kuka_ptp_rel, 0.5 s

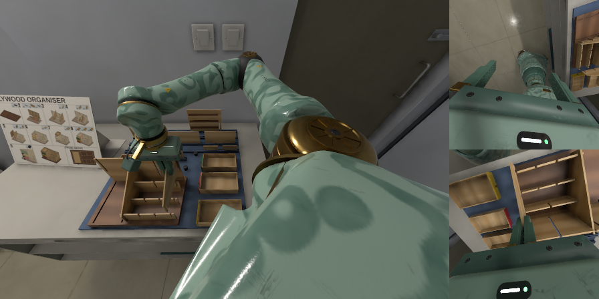R joints 102 57 -95 127 -123 105 -82, 387 -227 174, 0 0 -100, 87 49 0, 3. L joints 142 48 -110 112 159 -113 97, 402 219 361, 0 0 -100, 0 -100 0, 110. Torso joints 327. Base. Head -62 46. Camera 109 -71 544, 33 -61 -72, -88 -48 0

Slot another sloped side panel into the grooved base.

R: PTP_REL {A1 -1.22, A2 -0.12, A3 -0.54, A4 -0.37, A5 -0.87, A6 -1.18, A7 0.37}
R: GRIP(0.3)
L: PTP_REL {A1 -0.06, A2 -0.07, A3 0.00, A4 -0.10, A5 -0.01, A6 0.00, A7 -0.04}
